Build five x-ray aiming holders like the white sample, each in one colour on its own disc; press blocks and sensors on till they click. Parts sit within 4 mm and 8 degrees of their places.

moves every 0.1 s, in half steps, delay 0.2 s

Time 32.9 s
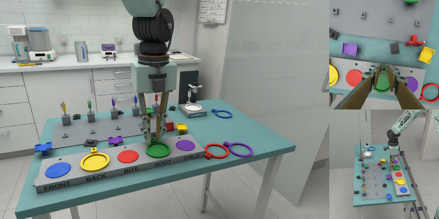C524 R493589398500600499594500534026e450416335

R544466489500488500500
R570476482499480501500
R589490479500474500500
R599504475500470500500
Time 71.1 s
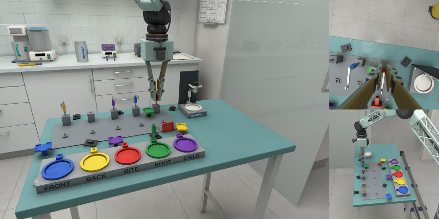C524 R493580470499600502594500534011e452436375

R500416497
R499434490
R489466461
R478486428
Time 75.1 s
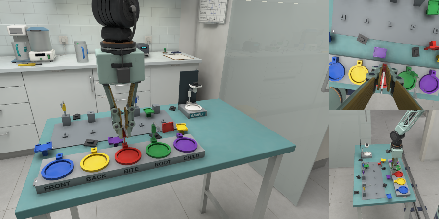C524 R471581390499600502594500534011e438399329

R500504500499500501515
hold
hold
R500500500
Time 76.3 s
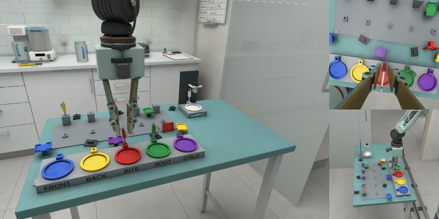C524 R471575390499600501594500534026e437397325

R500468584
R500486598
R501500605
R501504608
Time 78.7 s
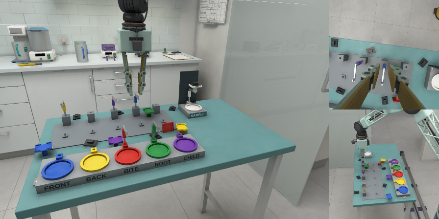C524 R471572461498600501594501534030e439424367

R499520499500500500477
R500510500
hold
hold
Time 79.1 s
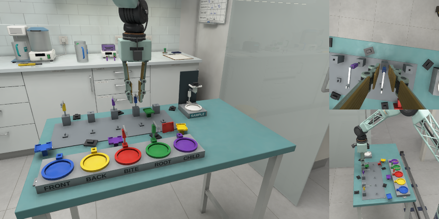C524 R471580461498600501594502534030e440427370

hold
hold
hold
R500500500500500500504
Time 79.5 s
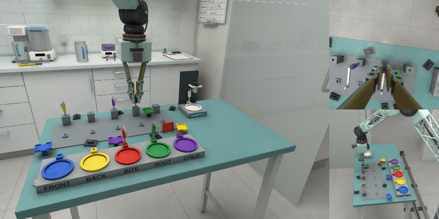C524 R471581462498600501594502534011e440427370

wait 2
R500480500
R500458500
R500428500
R500412500
R500414497
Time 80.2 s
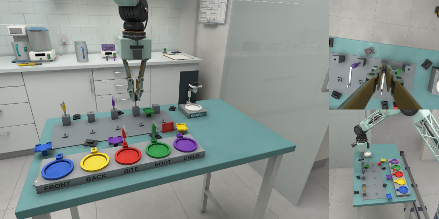C524 R471577462498600501594501534011e439426369

R499434493
R494462467
R487478436
R481496411
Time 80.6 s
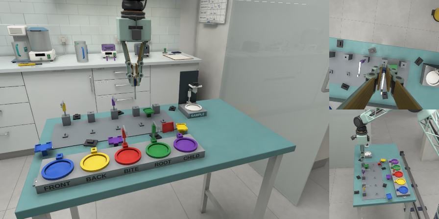C524 R470560461498600501594501534011e437419362

R479506400
R478512396
R476512394
R471512394
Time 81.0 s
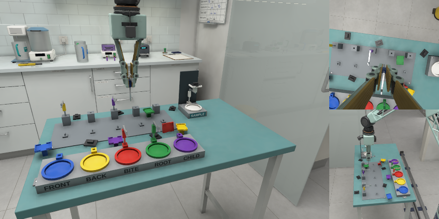C524 R467558444499600503594500534011e434409349

R464512398
R456512402
R449514406
R442512410
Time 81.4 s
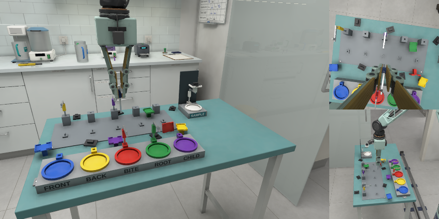C524 R461561421499600503594500534011e430400335

R436512415
R430512418496498501500
R424512423
R424512426496500501500
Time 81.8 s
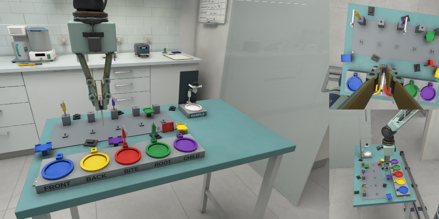C524 R449564402499600503594500534011e423394323

R427512432
R438510441
R448508452
R466506469
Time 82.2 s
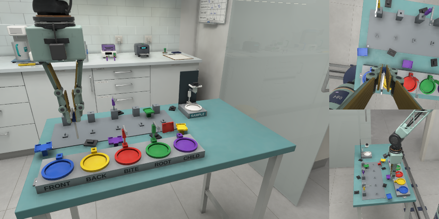C524 R433566386501600502594499534011e415389313

R478504482
R492500494
hold
hold
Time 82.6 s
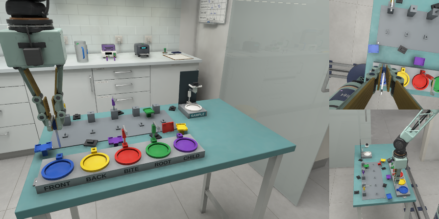C524 R425568378500600501594500534011e411388309

R500500500
R500502497
R503508492
R505512485
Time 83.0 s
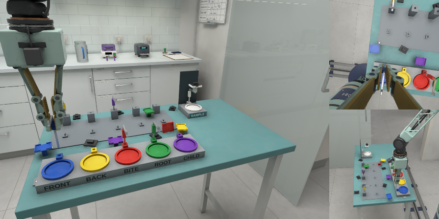C524 R424568378499600500594501534011e411388309

R506512483
R503510486
R503508492
R502508496
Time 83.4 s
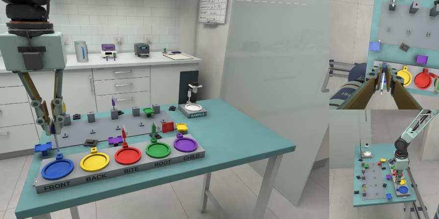C524 R425570375499600501594501534011e412388309

R500510500
R500514500
R499516499
R499518499
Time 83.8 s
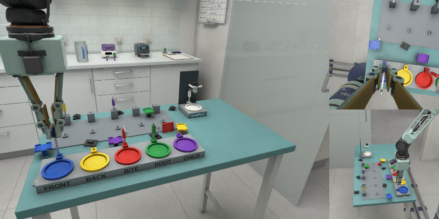C524 R426572374499600501594501534011e413388310

R499520499
R500522500
R500524500
R500524500
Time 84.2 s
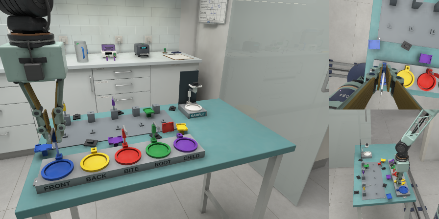C524 R426576374499600501594501534011e413390314

R500518500
R500510500
hold
hold
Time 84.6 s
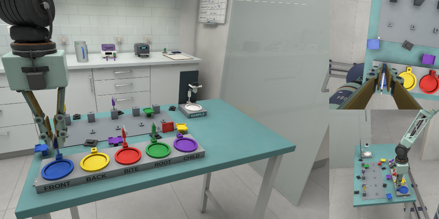C524 R426581374499600501594501534011e414391319

R499502499500500500515
hold
hold
R500502500
hold
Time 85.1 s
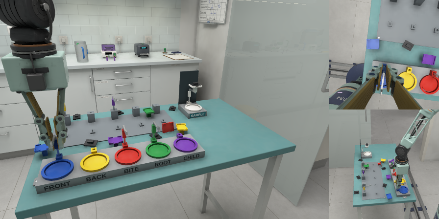C524 R426581374499600501594500534012e414392320

hold
R500496500
R500480500
R500460500
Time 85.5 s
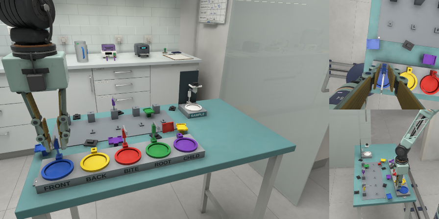C524 R426581374499600501594501534026e415392320

R499444501
R497442511500500500504
R488456541
R476472571
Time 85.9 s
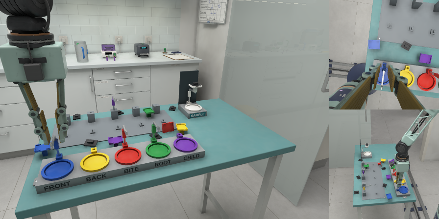C524 R425574373499600501594500534026e413389312

R466486596
R463492604
R462496610
R461496609503500503500
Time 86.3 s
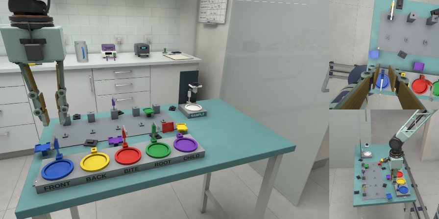C524 R421566387500600500594500534030e410389314

R461496609
R461496609
R461496609
R463498604506502503500
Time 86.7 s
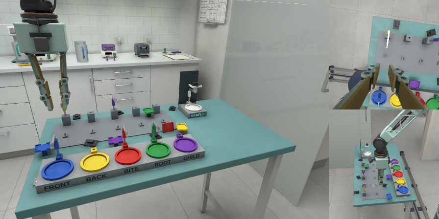C524 R413565410500600499594501534030e407395329

R468506589
R474514570
R484518545
R495520521
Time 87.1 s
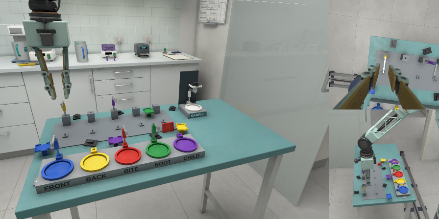C524 R405565431499600499594501533030e404402343

R500512506504500502500
hold
hold
hold
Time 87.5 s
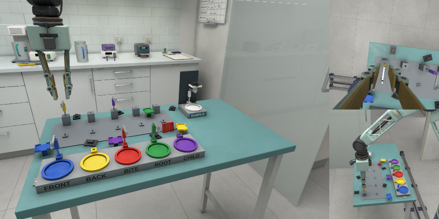C524 R403568437499600500594501533030e403405348

R500520503
R500540503
R500552503
R500548500
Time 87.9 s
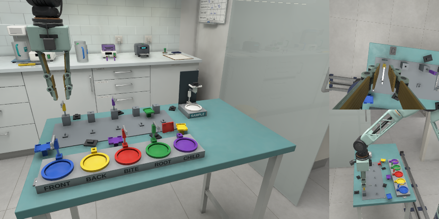C524 R403569437498600501594501533030e403405349

R500536500
R500522500500500500477
R499508499
hold
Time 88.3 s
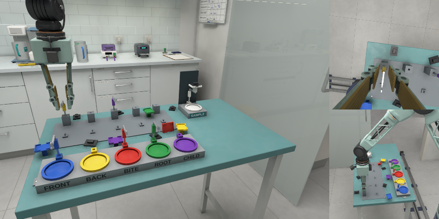C524 R403580437498600501594501533030e403409355

R500502500
hold
hold
hold
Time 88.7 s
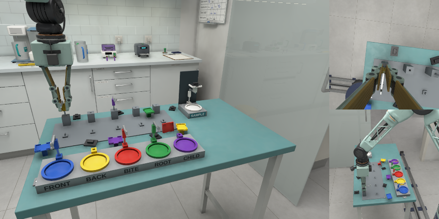C524 R403581437498600501594501533011e403410356

hold
R500500500500500500504
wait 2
R500480500
R500454500
R500424500
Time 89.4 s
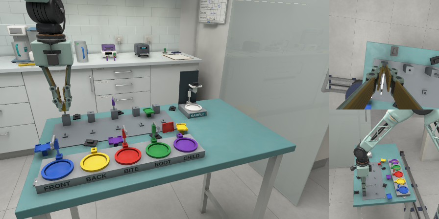C524 R403580437498600501594501533011e403410356

R500410500
R503416497
R507436493
R527466470
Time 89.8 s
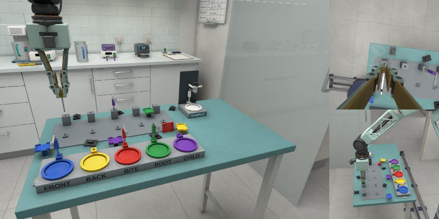C524 R403564437498600501594501533011e403404347

R549490444
R564508425
R569516418
R572520415
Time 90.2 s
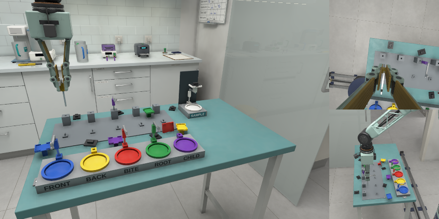C524 R410558429498600502594502533011e406399338

R573520414
R573522414496498496500
R572520415
R570520417
